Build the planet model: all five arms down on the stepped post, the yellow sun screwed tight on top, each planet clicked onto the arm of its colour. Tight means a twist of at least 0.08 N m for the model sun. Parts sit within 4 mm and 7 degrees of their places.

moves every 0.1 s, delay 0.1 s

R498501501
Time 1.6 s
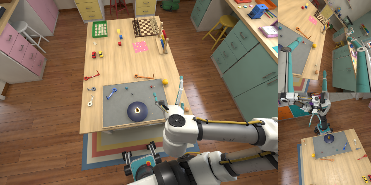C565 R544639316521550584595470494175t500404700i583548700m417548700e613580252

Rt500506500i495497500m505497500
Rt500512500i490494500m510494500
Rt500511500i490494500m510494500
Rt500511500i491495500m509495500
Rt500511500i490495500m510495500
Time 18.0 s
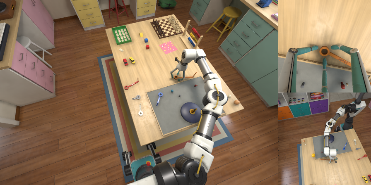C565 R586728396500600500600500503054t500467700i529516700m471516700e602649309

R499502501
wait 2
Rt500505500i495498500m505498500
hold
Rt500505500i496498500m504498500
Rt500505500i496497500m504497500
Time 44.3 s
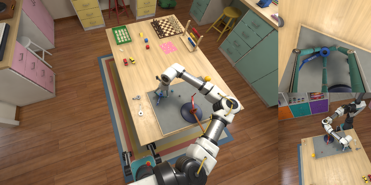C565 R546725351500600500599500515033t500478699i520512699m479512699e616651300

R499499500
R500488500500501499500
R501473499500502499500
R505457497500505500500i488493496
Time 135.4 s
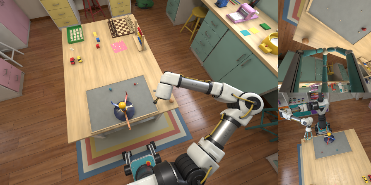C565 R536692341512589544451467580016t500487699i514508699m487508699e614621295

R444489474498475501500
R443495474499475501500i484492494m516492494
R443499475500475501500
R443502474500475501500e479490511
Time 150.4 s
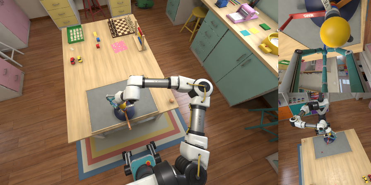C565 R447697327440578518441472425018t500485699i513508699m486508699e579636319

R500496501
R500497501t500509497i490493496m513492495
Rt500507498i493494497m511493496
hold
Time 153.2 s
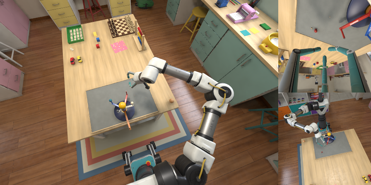C565 R486692368459581541410471468030t500478699i518510699m481511699e599634310

R514561517
R509561511501504500500e506520500
R504551506
R501538502
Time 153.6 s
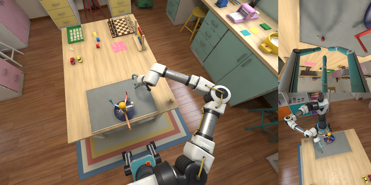C565 R491712374462581545408471475030t500478699i518510699m481511699e600641311

R500524501500501500500
hold
R499507501
hold
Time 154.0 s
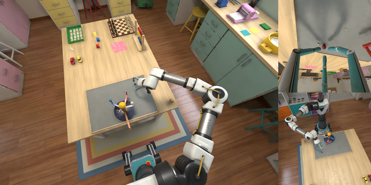C565 R491718374462581545408470475030t500478699i518510699m481511699e599643311

R499503500
hold
hold
R498508503
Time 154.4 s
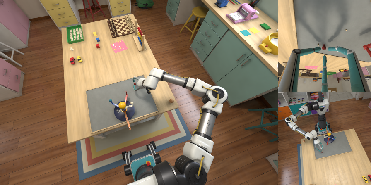C565 R491718374462581545408471476030t500478699i518510699m481511699e599643311

R497515505
R496520506
R496519505
R497513504
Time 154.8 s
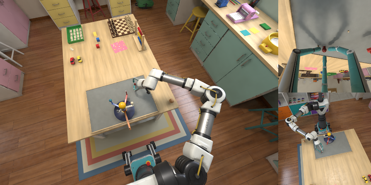C565 R491723376462581545408471476030t500478699i518510699m481511699e598645312

R498508502
hold
R499503501t500499501
Rt500498501
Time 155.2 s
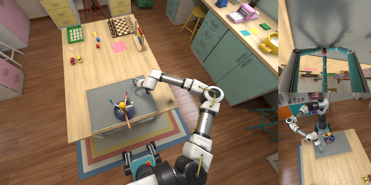C565 R490725376462581545408471476029t500480699i518510699m481511699e597646313

hold
Rt500504501i497498501m504497500
hold
Rt500505500i496498500m504498500
Rt500506500i495497500m504498500
Rt500506500i495497500m504498500
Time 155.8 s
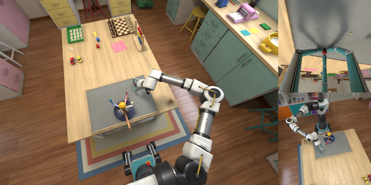C565 R490725376462581545408471476018t500486700i514508700m486508700e597646312

Rt500506500i495497500m504498500
R499499501t500504498i495497498m505497498
R499495501t500508496i489493495m511493495
R499486500t500512494i483490492m517490492
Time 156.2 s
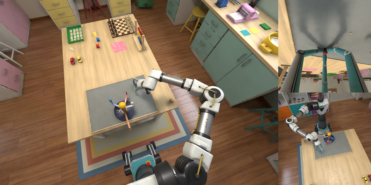C565 R490724376462581545408471476014t500488699i513507700m487508700e597646312

R499474500m516491493e506487496
R498460498500499500500t500512496e508481494
R496447496499498500500e508477493
R493439490499495499500e506475493
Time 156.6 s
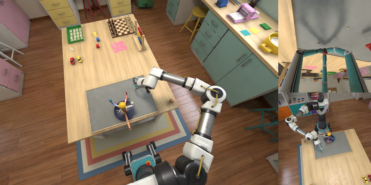C565 R490712375462581545408470475013t500489699i512507700m487507699e599641311

R489436482499492499500
R483444471499488499500
R477458460499483499500
R473475451499479500500
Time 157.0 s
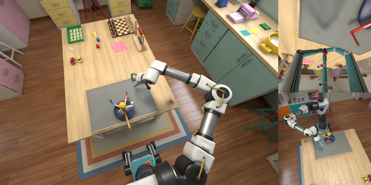C565 R485693367458582539411471464013t500489699i512507700m487507699e599634310

R470490447500477500500
R473501451500479501500
R478508462500483501500
R486510475500489501500
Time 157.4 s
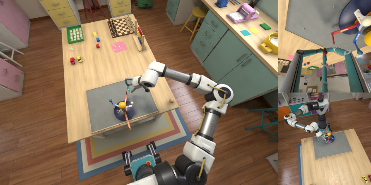C565 R476691350449581529422471445013t500489699i512507700m487507699e599635310

R492508487500493501500e504502498
R496505494
Rt500511497i483492493
hold
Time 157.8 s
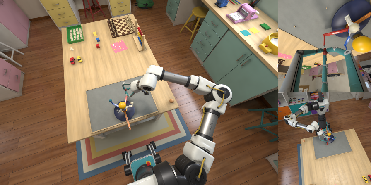C565 R474692346447581526426470440013t500489699i512507700m487507699e599635310

hold
hold
hold
R499506503499500501500
R500509504498500503500
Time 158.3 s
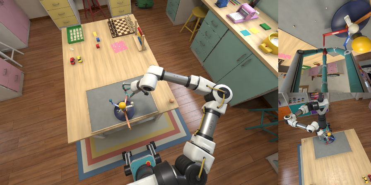C565 R474693346447581525426470440013t500489699i512507700m487507699e599636310

R500510504
R500509503
R499509502499500501500
R499509502
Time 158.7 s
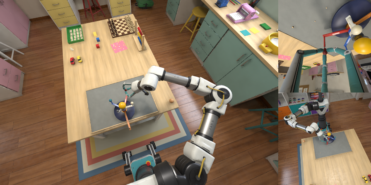C565 R475695347445580524427467440013t500489699i512507700m487507699e600638310

R499510502
R499510502
R499510502
R499510501500500500500
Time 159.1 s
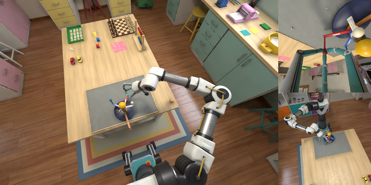C565 R474697348444579524427466441013t500489699i511507699m487507699e600639310

R499506500
R499499499m517493494
R499495498
R499493498
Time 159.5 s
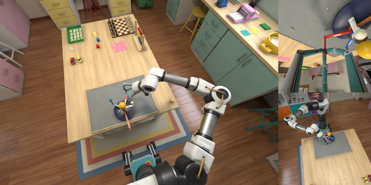C565 R475698348444579524427466441013t500489699i511507699m486507699e600640310

R499495499
R499497500m518492493
hold
hold
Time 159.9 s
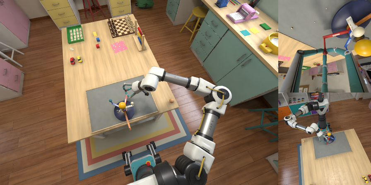C565 R475696347444579524427466441013t500490699i512508699m487508699e601639310

R499500501
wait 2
R498503501t500505498i491495497m509495497
R498505502t500499500i499500500m500499500
Ri501500500m499500500
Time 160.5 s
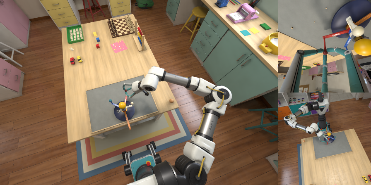C565 R475696347444579524427466441016t500488699i513508700m486508699e601639310

R499502501t500499500i501501500m499501500
R502492499t500498500i501501500m499501500
R505483497t500497500i502501500m498501500
R505483498t500493500i504502500m496502500
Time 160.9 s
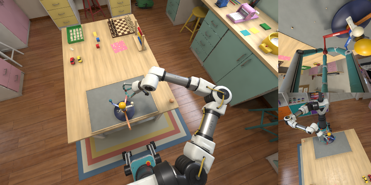C565 R476693347444579524427466441021t500485699i515510700m484510699e601639309

Ri503501500m497501500
Rm499500500
Rt500499500
hold
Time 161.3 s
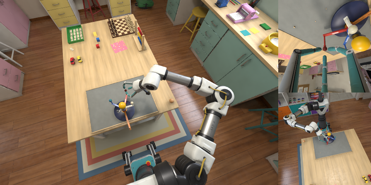C565 R476691347444579524427466441028t500480699i518510700m482510699e602638309

hold
R511498499500503499500t500494500i505503499m495502500
R525495496499505498500t500489500i510505499m490505500
R544493494499509498500t500489500i509505500m491505500e537495474
R557494492498511497500t500494500
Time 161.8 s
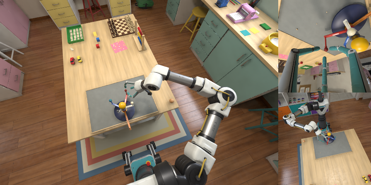C565 R486689346447580527423467446049t500468699i527515699m473515700e607637305

R564497491498513497500
R567498490498514497500
R568500490498514496500
R569500490498514496500
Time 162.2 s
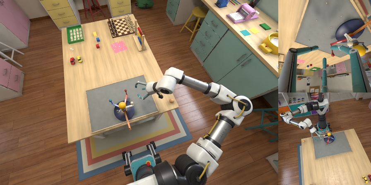C565 R508688343454582534414469459051t500468699i527516700m472516700e623639293

R569501490498514497500
R568502490499514497500
R568505490499514497500
R568508490499514498500
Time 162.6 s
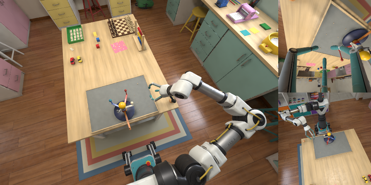C565 R529689340461584539409470472051t500468699i527516700m472516700e636644277

R567513490500514498500
R566520490500514498500
R562528491500513498500
R557537492500512498500
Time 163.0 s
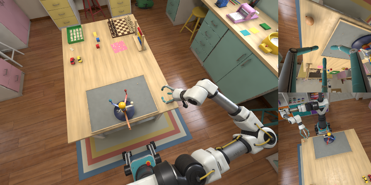C565 R551694337468584544405472486051t500468699i527516700m472516700e645652258

R547547494500510499500
R535553495501508499500e510523450
R522549497e506519464
R510539498500503499500e504516476
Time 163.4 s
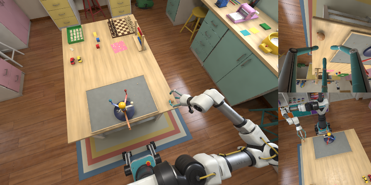C565 R565709335474584548404472495051t500468699i527516700m472516700e648658242

R503525499e502508485
R500514500e500503490
hold
R499503501500500500500
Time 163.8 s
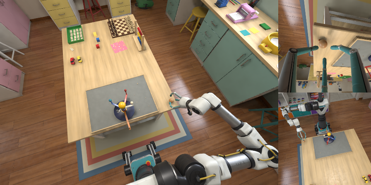C565 R566716336475584548404473497051t500468699i527516700m472516700e648660241

hold
hold
hold
R498501501499499496500
R497501502498497491500
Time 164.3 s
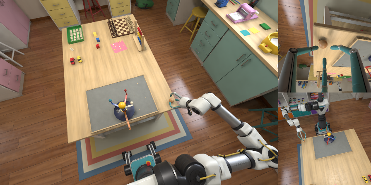C565 R566716336475584548404473496051t500468699i527516700m472516700e648659242

R495501502497494486500
R494501503496493482500
R494501503495492480500
R493501503494492479500
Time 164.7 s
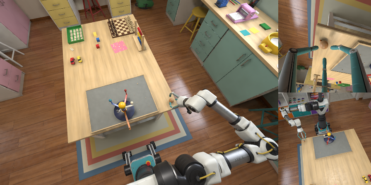C565 R566716336487589543401490490051t500468699i527516700m472516700e646655254

R493501503493491479500
R493501503493491479500
R494501503492491479500
R494501503492491479500
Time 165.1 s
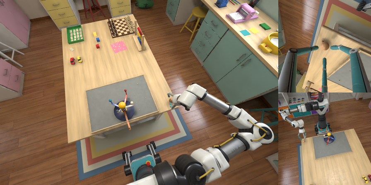C565 R565717336507594534404515478051t500468699i527516700m472516700e640650270

R493501503491491479500
R493502503491491480500
R493502503490491480500e472484538
R494503503490491480500e470486536
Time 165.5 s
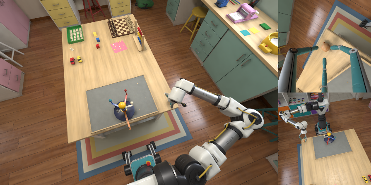C565 R565717336522594527411531467051t500468699i527516700m472516700e630645285

R494502503490491481500
R494503503490492482500
R495503502491493486500
R496502502493495489500
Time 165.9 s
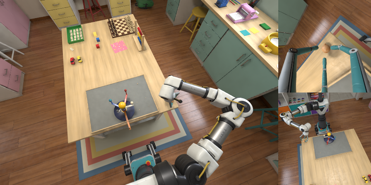C565 R565717336540590519423544454051t500468699i527516700m472516700e620641296

hold
hold
hold
hold
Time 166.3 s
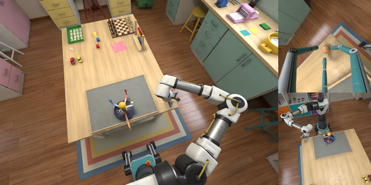C565 R565717336543589517425546452051t500468699i527516700m472516700e617641299

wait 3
R499501499501496500500
R500501498502492501500
R500500497503490501500
R500500497503491502500
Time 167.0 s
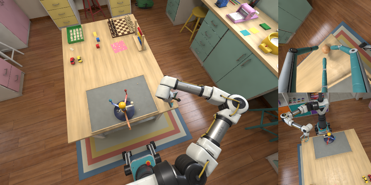C565 R565717336541589522428546448051t500468699i527516700m472516700e619641297

R500501498502494501500
hold
R499501500501499500500
R499501501
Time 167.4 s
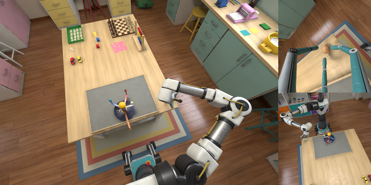C565 R565717336539588526431546445051t500468699i527516700m472516700e621642295

hold
hold
hold
R501510502
R503520503
